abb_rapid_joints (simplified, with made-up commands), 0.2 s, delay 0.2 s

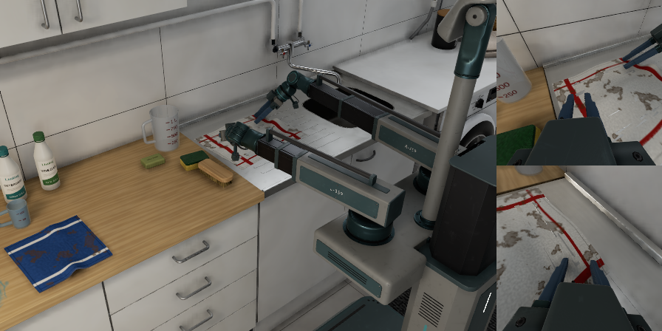R joints 3 157 157 36 -66 -62, 867 -91 16, 44 51 -74, 77 -63 1, 43. L joints 8 57 64 41 -41 -49, 759 162 74, 80 -32 -50, -37 -93 0, 20. Torso joints 548. Camera -625 1175 1073, 65 -53 -55, -63 -78 0
T_ROB_R: MoveAbsJ [3.4,157.1,157.1,36.0,-66.2,-62.2], v10, fine, tool0;
T_ROB_R: g_MoveTo 42.7;
T_ROB_L: MoveAbsJ [7.6,57.1,64.2,40.8,-41.0,-48.7], v10, fine, tool0;
T_ROB_L: g_MoveTo 20.2;
Set_torso [548.4];

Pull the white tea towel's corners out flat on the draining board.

T_ROB_R: MoveAbsJ [3.0,154.9,154.9,35.6,-66.2,-62.0], v50, fine, tool0;
T_ROB_R: g_MoveTo 27.6;
